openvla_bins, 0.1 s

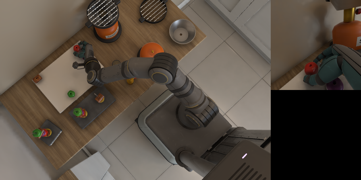R -267 -195 1103, -76 -24 61, 41 -90 15, 24, tips 13 12 105, 13 61 105, 5 36 62. Base. Camera 1084, 0 -16 -99

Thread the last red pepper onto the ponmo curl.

128 128 128 128 128 128 57 128 129 128 128 127 128 128 128 128 128 128 128
